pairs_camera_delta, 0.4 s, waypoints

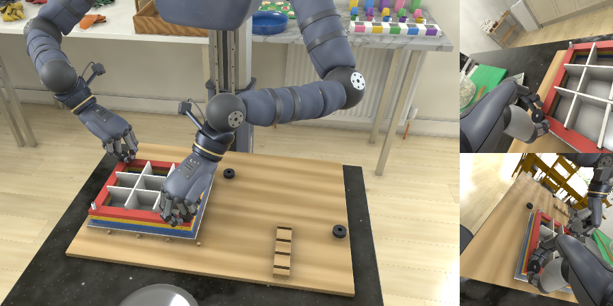R -260 2 899, 2 78 62, 93 22 -30, 19, tips 16 31 124, 24 64 125, 7 66 126, -10 40 61, -21 40 54. L -91 118 748, 1 78 63, 73 -44 53, 27, tips 22 -25 124, 25 -68 125, 6 -67 124, -10 -43 57, -22 -41 51. Base. Camera 635, -2 -78 -62

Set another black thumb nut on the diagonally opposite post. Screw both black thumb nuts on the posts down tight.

R: position x=-2 y=+1 z=-1 rotation rx=+0.4 ry=+38.3 rz=+29.9 grip=-15 thumb thumb_x=+2 thumb_y=+27 thumb_z=-10 index index_x=-3 index_y=-15 index_z=-5 middle middle_x=-1 middle_y=-15 middle_z=-6 ring ring_x=+0 ring_y=+1 ring_z=-4 little little_x=+0 little_y=+1 little_z=-3 | L: position x=+2 y=+1 z=-1 rotation rx=-0.7 ry=-37.0 rz=-29.8 grip=+2 thumb thumb_x=-6 thumb_y=+0 thumb_z=+1 index index_x=-1 index_y=-2 index_z=+0 middle middle_x=+0 middle_y=-2 middle_z=+1 ring ring_x=+0 ring_y=+2 ring_z=+8 little little_x=+1 little_y=+2 little_z=+6 | base forward=+0 left=+0 turn_left=+0.0
